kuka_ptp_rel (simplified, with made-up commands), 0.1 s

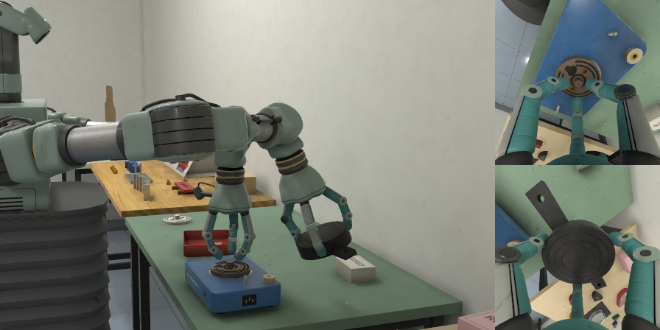R joints 105 47 -105 94 -125 86 -100, 616 -307 150, 38 -6 -92, 50 -83 26, 100, tips 0 -56 147, 51 29 147, -51 29 147. L joints 88 -14 -84 67 -133 116 108, 465 -175 95, 0 0 -100, 42 91 0, 31, tips 0 23 146, 21 -12 147, -20 -12 147. Torso joints 302. Base. Camera 114 -1424 489, 29 94 -16, 96 -30 0

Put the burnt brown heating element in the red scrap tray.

R: GRIP(85.0)
L: PTP_REL {A1 -0.52, A2 0.06, A3 -0.23, A4 -0.10, A5 -0.19, A6 -0.46, A7 0.07}
L: GRIP(21.4)
L: SET_thumb({thumb_x 0.0, thumb_y -1.2, thumb_z 0.0})
L: SET_index({index_x -1.0, index_y 1.8, index_z 0.0})
